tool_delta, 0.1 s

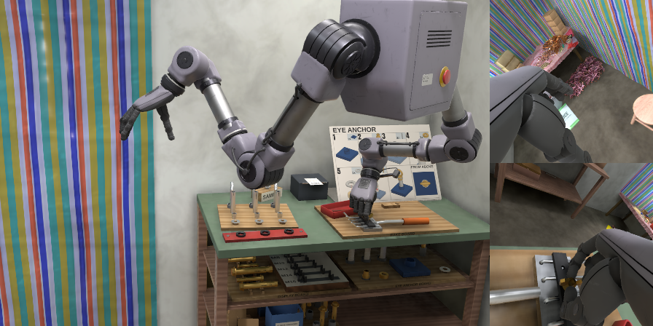R 427 668 1663, 0 100 -1, -49 0 -87, 3, tips 15 32 107, 22 56 109, 5 44 71, -11 40 64, -27 38 57. L -243 322 1350, -4 100 3, 100 4 7, 96, tips 15 12 123, 26 -105 124, 5 -106 125, -16 -106 122, -40 -102 103. Base. Camera 704, 1 28 96, 100 -3 0

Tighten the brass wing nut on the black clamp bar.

R500498506500500548497t504526486i498478484m500500497r500500497l500500498 L500500500500500500500 B500500500
